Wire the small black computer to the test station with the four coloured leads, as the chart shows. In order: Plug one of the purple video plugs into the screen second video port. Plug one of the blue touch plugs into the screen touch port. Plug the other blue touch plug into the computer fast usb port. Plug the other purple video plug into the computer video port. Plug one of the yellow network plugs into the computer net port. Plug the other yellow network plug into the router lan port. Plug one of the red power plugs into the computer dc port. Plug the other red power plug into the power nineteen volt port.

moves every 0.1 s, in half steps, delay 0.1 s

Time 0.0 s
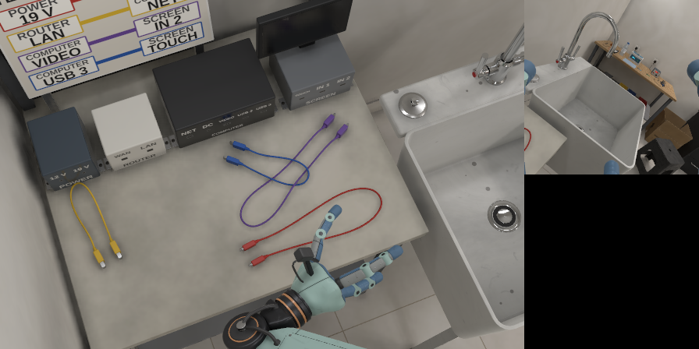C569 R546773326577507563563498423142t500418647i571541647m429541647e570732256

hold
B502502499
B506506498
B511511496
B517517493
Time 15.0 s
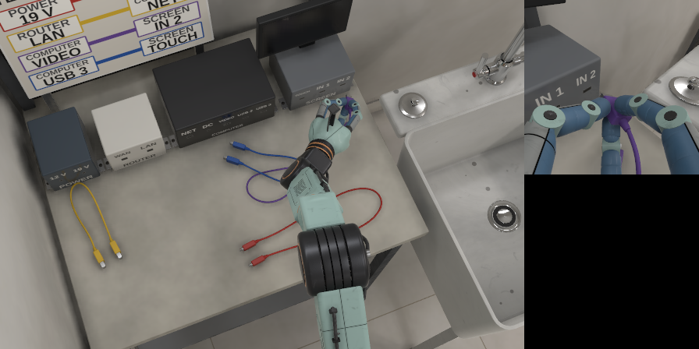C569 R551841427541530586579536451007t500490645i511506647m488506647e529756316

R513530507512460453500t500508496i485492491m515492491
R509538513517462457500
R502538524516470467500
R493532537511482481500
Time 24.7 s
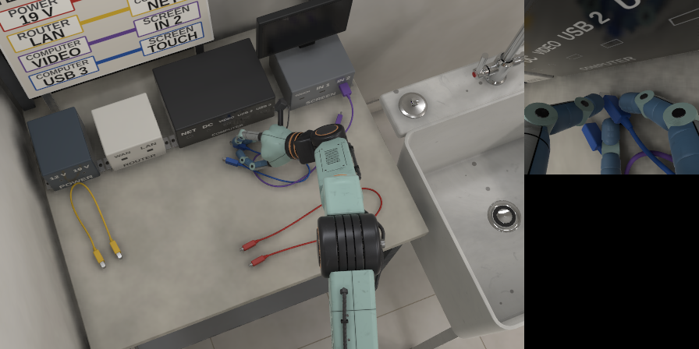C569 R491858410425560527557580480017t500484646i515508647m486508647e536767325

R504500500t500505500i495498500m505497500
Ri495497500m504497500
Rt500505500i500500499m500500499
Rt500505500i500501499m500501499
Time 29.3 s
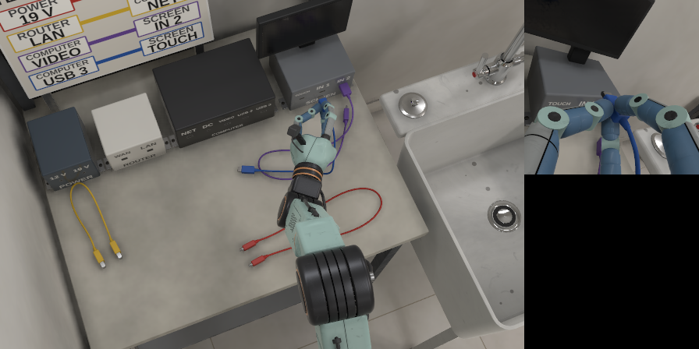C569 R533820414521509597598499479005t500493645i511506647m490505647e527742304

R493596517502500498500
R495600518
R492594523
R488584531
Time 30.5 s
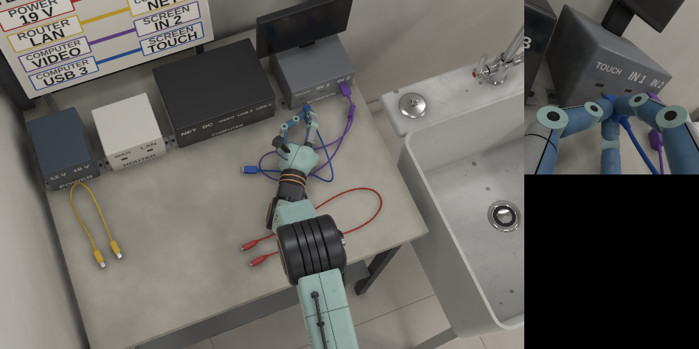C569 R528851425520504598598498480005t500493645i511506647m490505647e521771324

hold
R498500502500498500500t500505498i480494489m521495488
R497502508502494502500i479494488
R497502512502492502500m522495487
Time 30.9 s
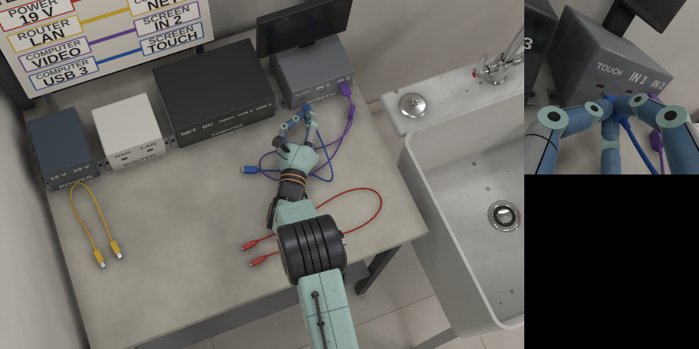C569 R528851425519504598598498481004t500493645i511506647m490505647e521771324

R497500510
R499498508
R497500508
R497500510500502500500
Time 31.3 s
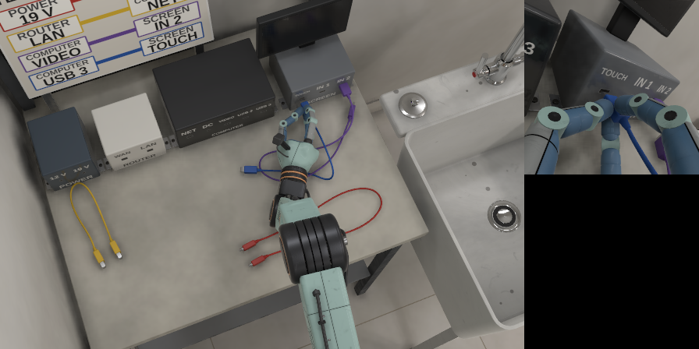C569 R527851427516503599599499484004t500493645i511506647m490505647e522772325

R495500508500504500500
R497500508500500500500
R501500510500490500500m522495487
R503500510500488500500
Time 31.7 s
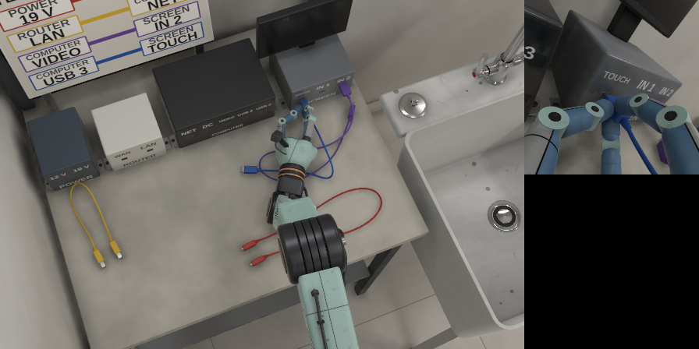C569 R527851429515503599599499485004t500494645i511506647m490505647e523773325

R499500510500498500500m522495487
R495500510500506500500
R495500508t500503498
hold
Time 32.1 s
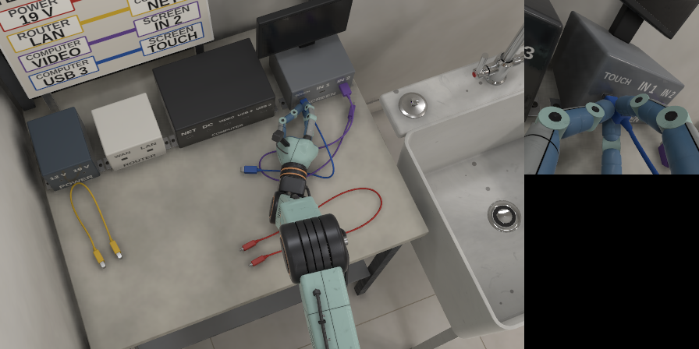C569 R526851429516503599599499484004t500494645i511507647m490506647e523773325

hold
R497502510t500505498i477492486m525493485
R495502512t500506497i476492485m526493484
R495502514
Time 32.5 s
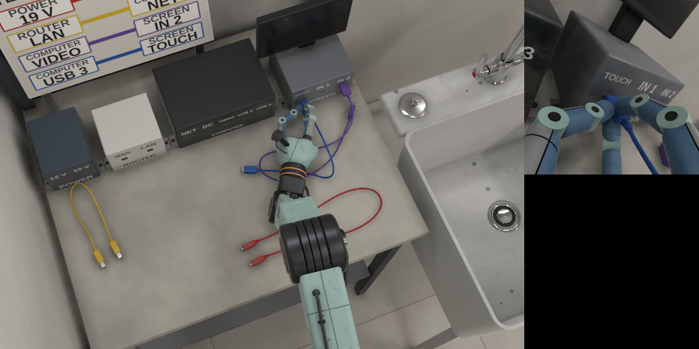C569 R526851429516503599599499484004t500494644i511507647m490506646e522773325

R495502516i476491485
hold
R497500516t500504498
R499500514
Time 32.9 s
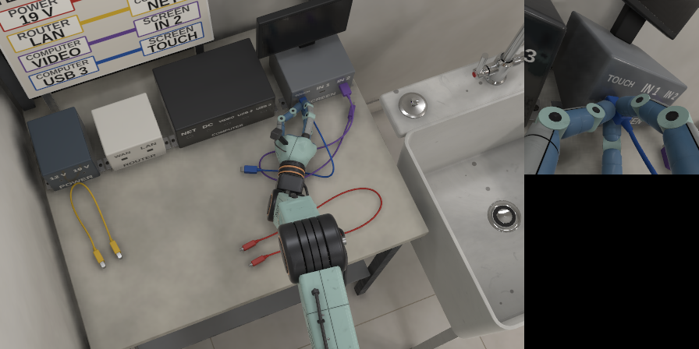C569 R526851430516503599599498484004t500495644i511507646m490506646e522774326

R497500514
R497500516
hold
Rt500510494i479487487m521488486
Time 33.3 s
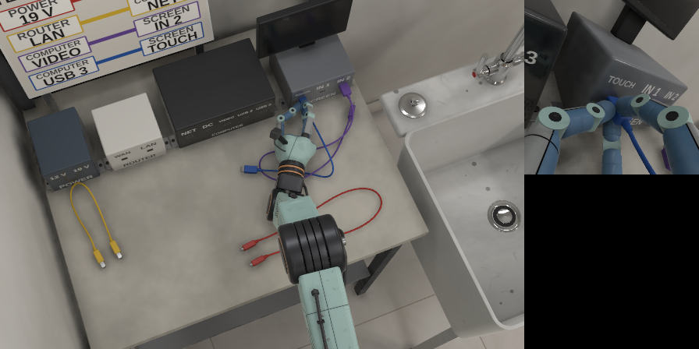C569 R526851431516503599599498484004t500495644i511507646m490506646e522774326

hold
hold
R496500506494498498500t500504498i489494494m511495494
R496498500490500497500t500499501i500501500m500501500
R496498498492500497500t500497501i502502500m499502500
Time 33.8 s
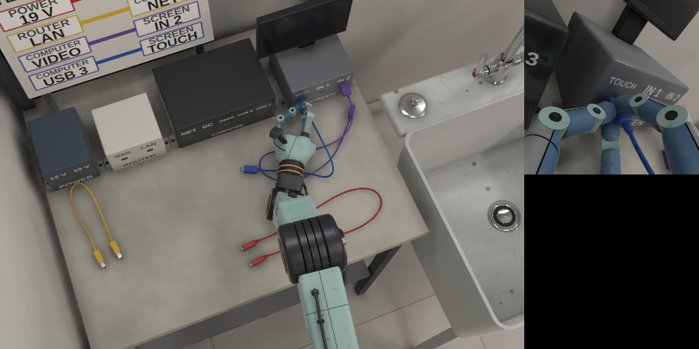C569 R525851431516505599599498485002t500496643i511506646m490504646e522773325

Rt500495501i503503500m497503500
Rt500490501i504503499m496503499
Rt500491502i504503500m496503500
R499498490496500498500t500493502i502501500m498502500
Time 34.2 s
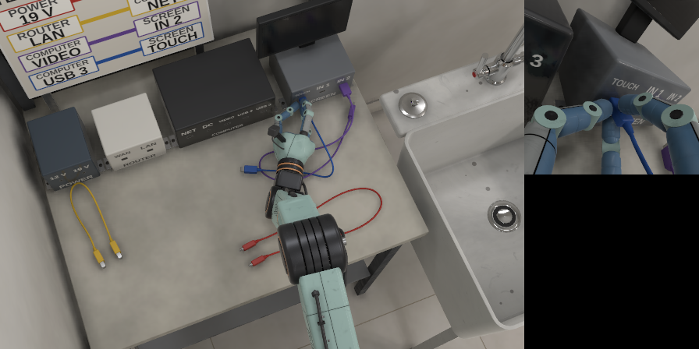C569 R525851431516508598599496485014t500488645i515509646m486508646e522771324

R498496480492500497500t500496501
R498494470486500495500t500497501
R498490468481500493500t500496500i502500500m498501500
R498482474475500490500
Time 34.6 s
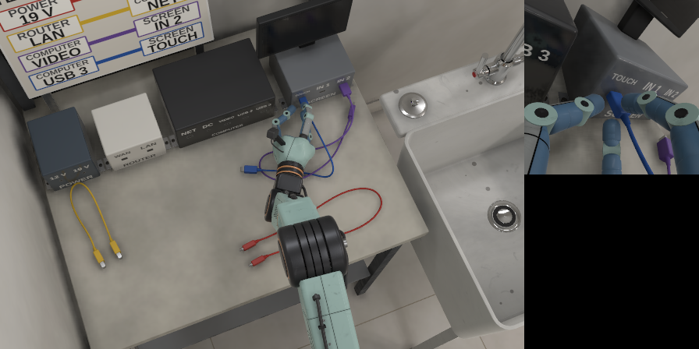C569 R524850427516514598599493485020t500483646i516510646m484509646e522766322

R499468482471500488500t500498500
R498448480467492486500
R498438472467480484500
R496458468477462488500
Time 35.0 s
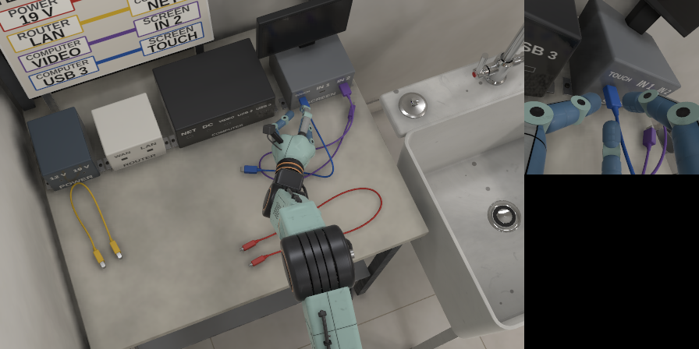C569 R524844422515532593598482490024t500480646i518510646m482510647e523753313

R492486473485448491500
R490506475489442491500
R490510475491440491500
R488510475493438492500
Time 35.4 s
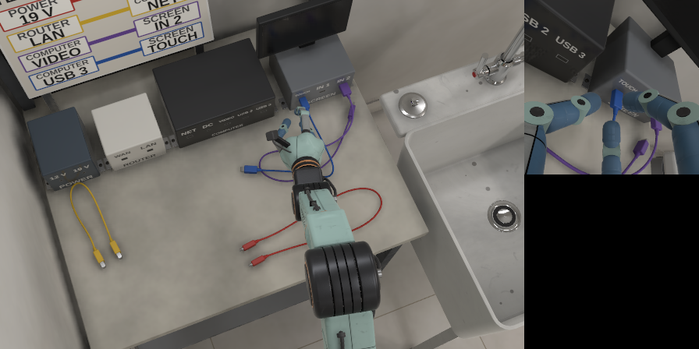C569 R521839415488544589593473526024t500480646i518510646m482510647e531743305

R488510475493436492500
R486510475493434490500
R486510473495434490500
R486510473497434490500
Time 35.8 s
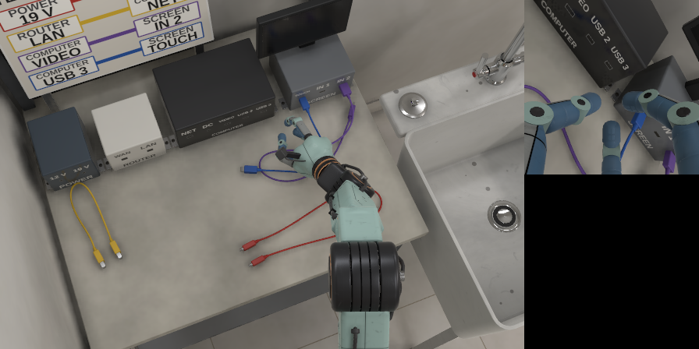C569 R518840410454550574569468565025t500480646i518510646m482510647e539744307

R486510475499436490500
R486514475499434490500
R486516475499434492500
R486520475501436492500
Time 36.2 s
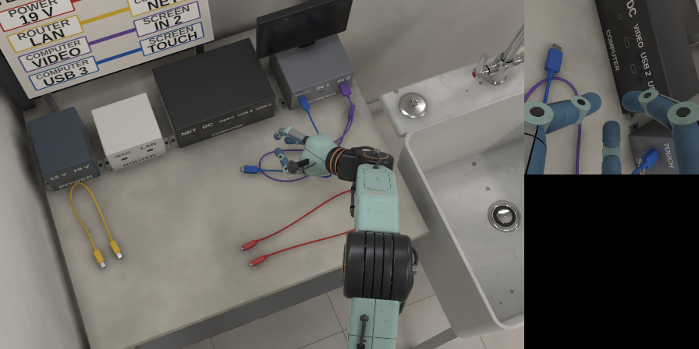C569 R514842404430555545529463589025t500480646i518510646m482510647e545749313

R486524475503438492500
R486524479504444494500
R489520485504456496500
R495510490502474498500
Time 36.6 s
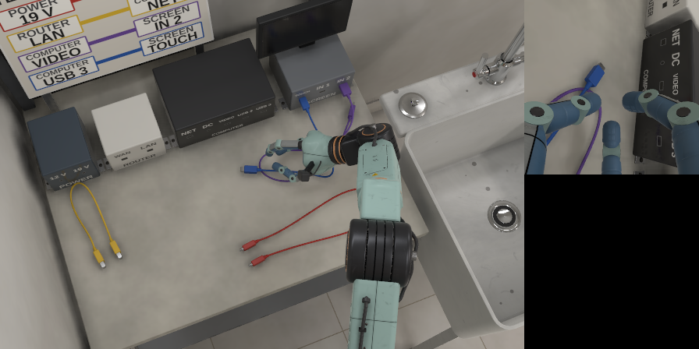C569 R510847397420560509481460590025t500480646i518510646m482510647e547761322

hold
R500500498
hold
R496502500t500497500i502502500m498501500
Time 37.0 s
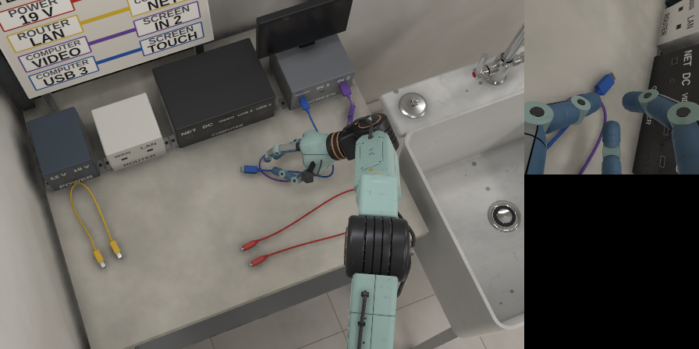C569 R510848396420560504474460588025t500480646i518510646m482510647e547763323

R480510500500502500500
R462520499500504500500
R452526500500504500500m499501500
R454532499500504500500
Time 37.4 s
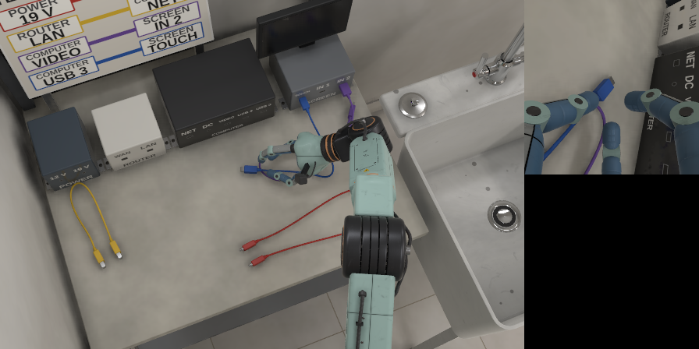C569 R506850396420560505475460588029t500477646i520511646m481511647e545763323

R466536499
R482536499
R492522501
R498508500
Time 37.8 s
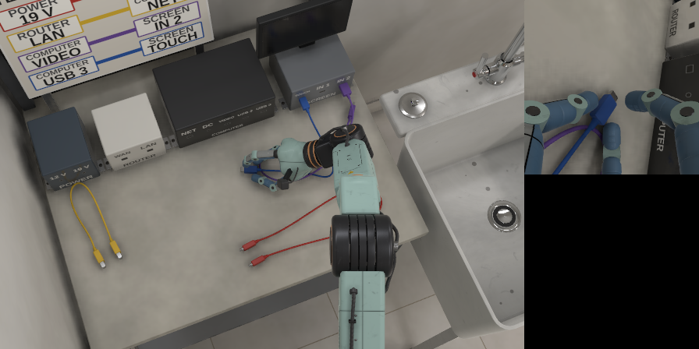C569 R498858396420560506477460589030t500477646i520512646m480512646e541766325

hold
Rt500498501
Rt500497502m497498501
R496502502500498500500
R492498505500496500500t500502502i497498501m501496501
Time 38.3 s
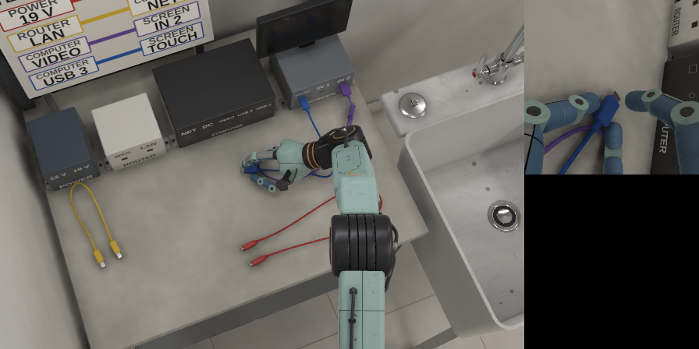C569 R498858396420560506477460589028t500479646i520512646m482513646e541766325

R492502505t500504500i496498500m503497500
R496508502t500506499i496498500m504498500
R500508500t500506500i495497500m504497500
R502506500t500500501i496497500m503497500
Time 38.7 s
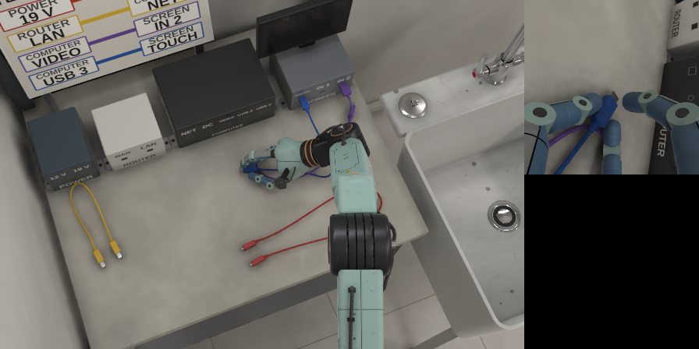C569 R497858397420560505475460588021t500482647i517510647m485510646e541767325

Rt500499500i496497500m499499500
R502506502i495497500
Rt500498500i495497500
Ri495497500
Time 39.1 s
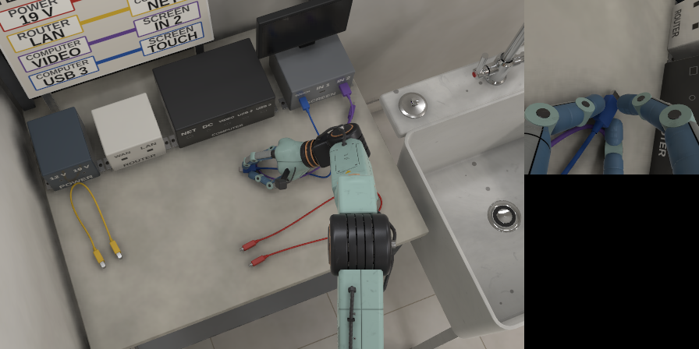C569 R497859397420560505475460588016t500484646i512507647m486511647e541768325

Ri495497500
Ri495497500
Ri495497499
Ri494497499
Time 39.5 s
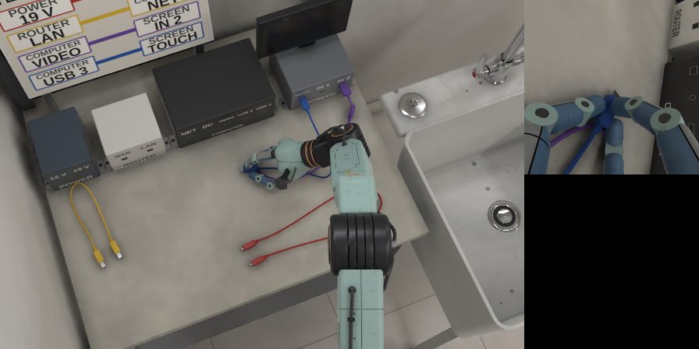C569 R497859397420560505475460588012t500484646i507504647m486511646e541768325

Rt500499501i496498499m499498500
Rt500503499i494497496m504495498
Rt500507497i489494492m509491495
R500502500t500510495i486492489m513489492
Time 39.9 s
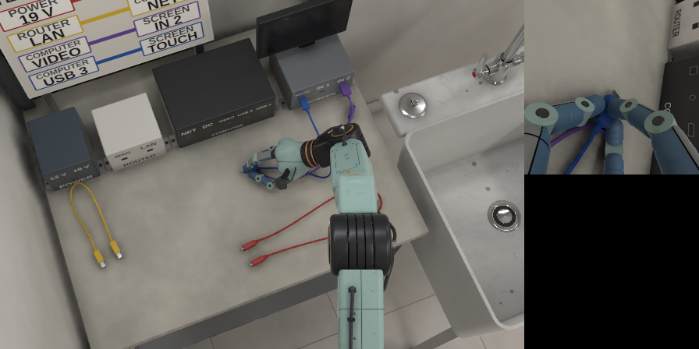C569 R497859397420560505475460588009t500484646i504502647m486511646e541768325

R500498500i486492491
R502492500i487493491m512490493
R502484500
R502478500t500508497i491495494m510492495
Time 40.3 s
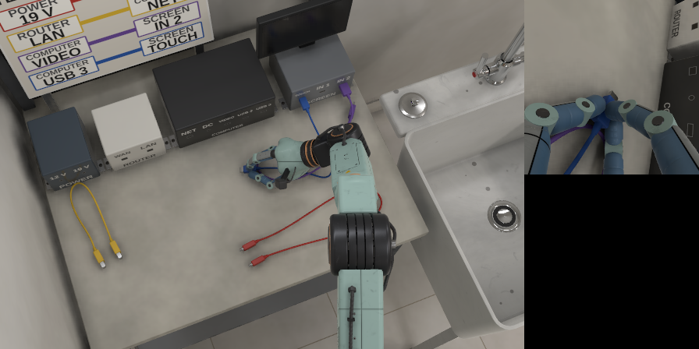C569 R497858397420560505475460588006t500485646i501500645m488510646e541767325

R500472500t500507497i493496495m508493495
R500468500
R500478500m508493496
hold
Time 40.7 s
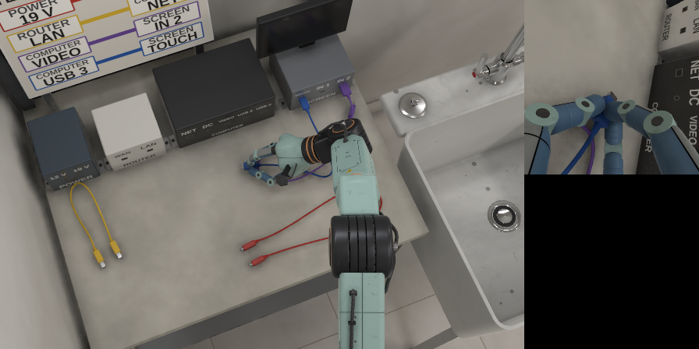C569 R497852397420560505475460588006t500484646i501500645m487510646e541764323

hold
R502474504500506500500
R507452508500518502500
R513448511502534504500
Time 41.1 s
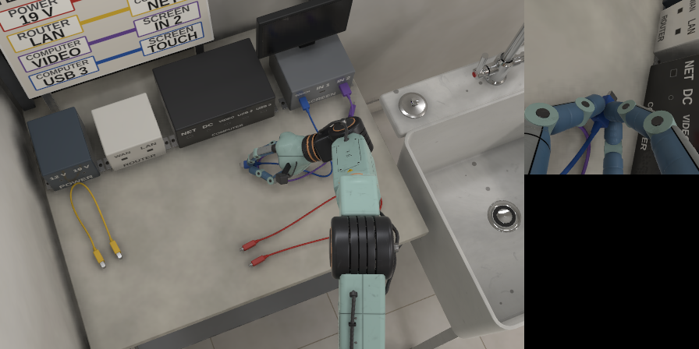C569 R498847397420560508479460589006t500484646i501500645m487510646e541759320

R517460515503548508500
R519476519503556508500
R520490521505560508500
R519496519504558506500t500508496i492496495m510492494
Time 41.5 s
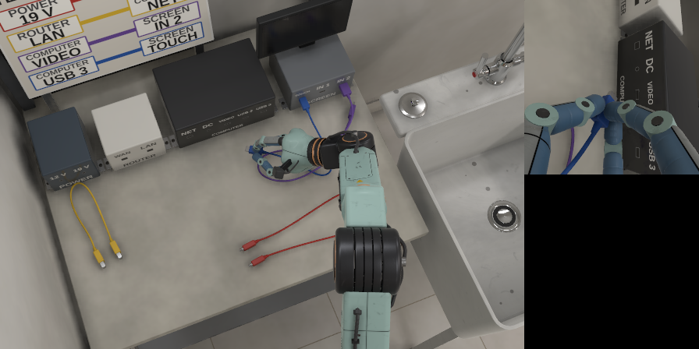C569 R501840401424556533509458590006t500484646i501500645m487510646e541750313

R519500519504558506500t500510496i491495494m511492493
R518506521506560506500t500511495i490495493m513491492
R518514523508560503500
R514524529508558503500
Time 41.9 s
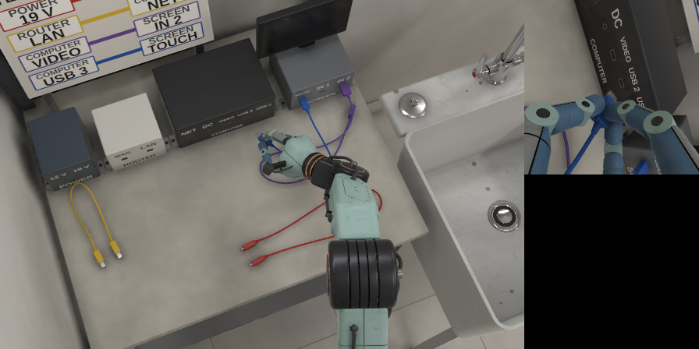C569 R506840406443550565549457576005t500484646i501500645m488510646e537744307

R509532537506552504500m512491493
R497532542504534500500
R489524541502516500500
R490512527502506500500
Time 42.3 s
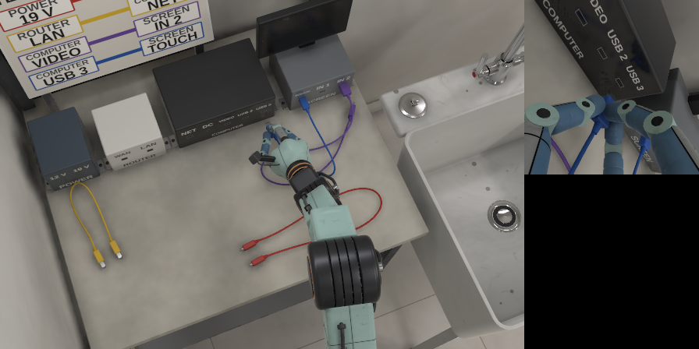C569 R509846414469547583572456553005t500484646i501500645m488510646e531747310

R495504510t500509496i492496495m510492494
Rt500508496i494496496m508493495
Rt500507497i494497497
R500500502t500508497i493496496m509492495
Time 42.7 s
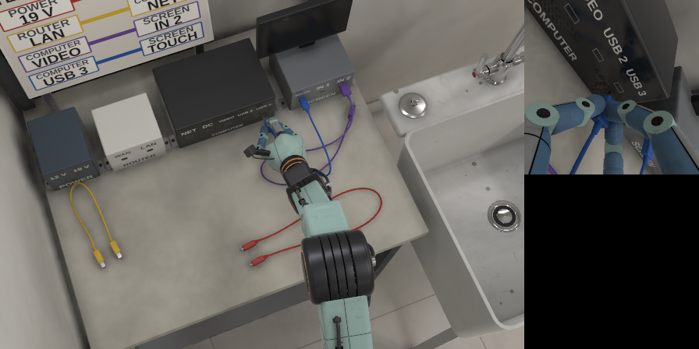C569 R508848417471546584574455550005t500484646i501500645m488510646e529750312

R498498506506500502500t500509496i492496495m510492494
R497498512508500503500
R495500512506500504500
R495500510
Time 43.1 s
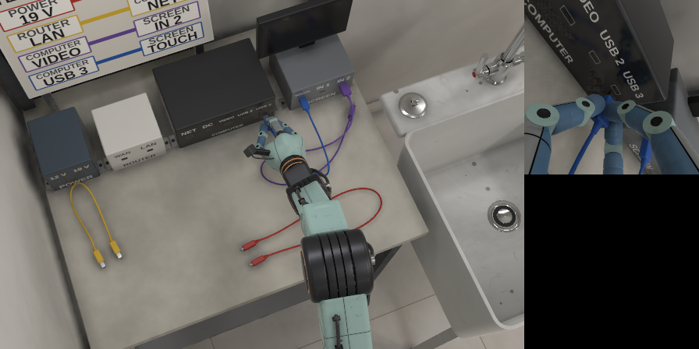C569 R507848419470543585574454549005t500484646i501500645m487510646e529751313

R497500508
R497500508
R497500508498500498500
R497498510496500498500t500510495i492496495m511492494
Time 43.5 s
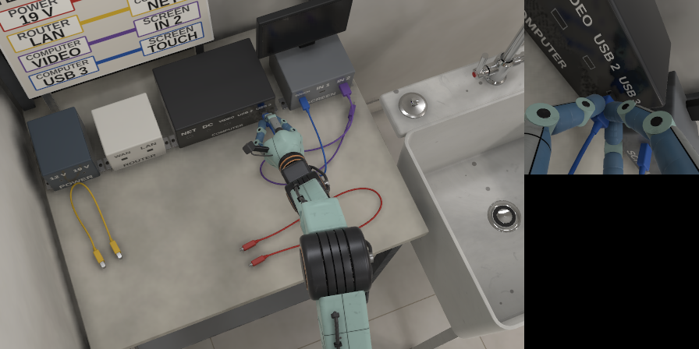C569 R507847421470542586575454548005t500484646i500500645m487509646e529753314

R495502512504500502500t500511495i491495494m513491493
R495506510512500505500t500513493i490494493m514490491
R497506510506500502500i492495494m514489491
R498498506496500498500t500507497i493497495m509492494
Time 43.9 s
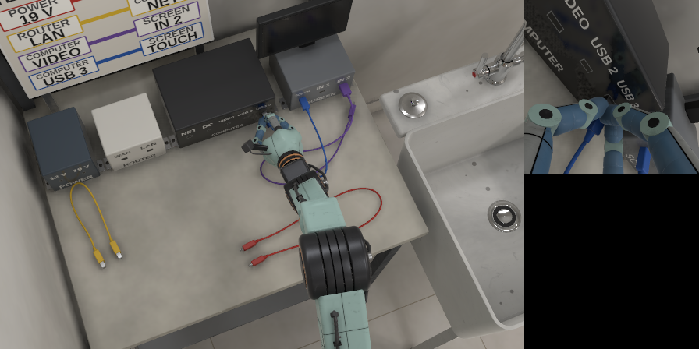C569 R506848422470539587575454547002t500489644i496497642m492507644e529754315

Rt500508496i492496494m510491493
Rt500500502i508505505m499498502
Rt500501502
Rt500502501
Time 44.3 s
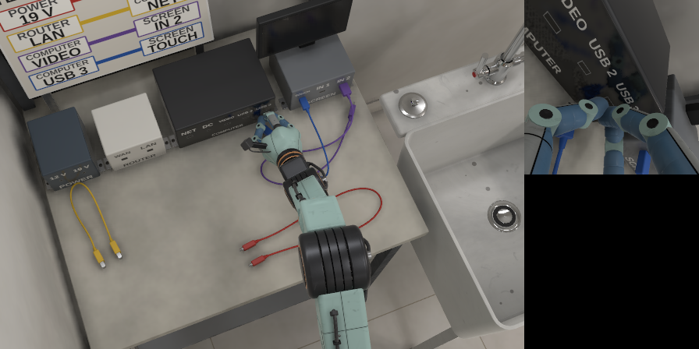C569 R506847423470541586575454548004t500487645i495497642m492508645e529754315

Rt500505500m503495500
Rt500507499
Rm505496499
R502500494t500507499m506496499
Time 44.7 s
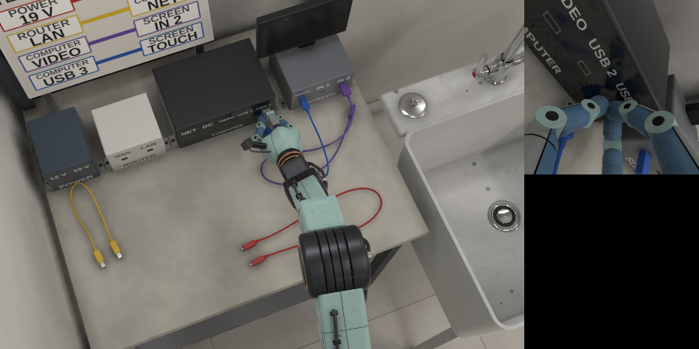C569 R506847423470541586575454548001t500489648i502502646m490507648e529754315

R503500492t500504498i499499500m504497498
Rt500506497i496497498m507495496
Rt500506497m507495496
R500498500m507496496
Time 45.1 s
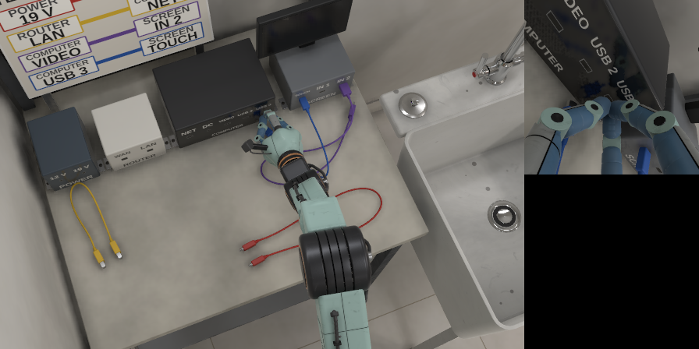C569 R506847422470541586575454548000t500491648i503503646m491505648e529753314

R505486490500498500500t500502498i501499499m504498497
R510474477498496500500t500493499i510504500m495503498
R518476471492482497500t500486499i517508500m490506499
R524488470485466493500i516509501m489507500
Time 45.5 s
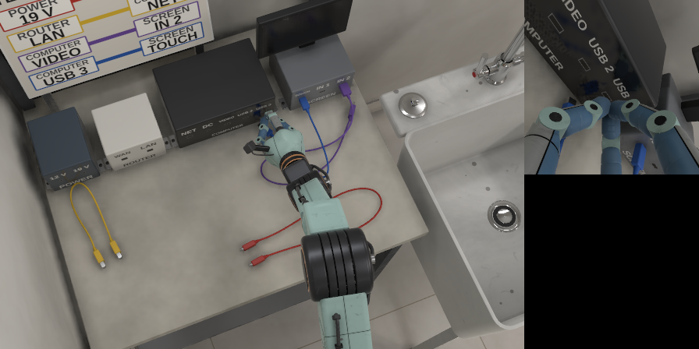C569 R507844420469541585574454549002t500490647i504503646m490505647e530750312

R528506476481456491500i510506501m492505501
R527520482479452488500
R523526488481458487500i502501500m499501500
R519522491485466489500
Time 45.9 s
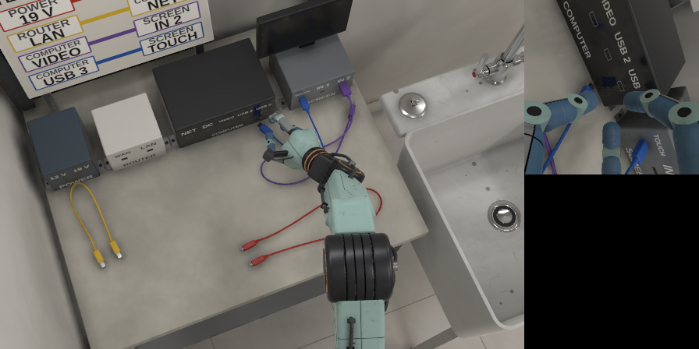C569 R512845414449553568553457573029t500477647i519511647m480511647e538748312

R512512495492480495500
R504504498
hold
hold
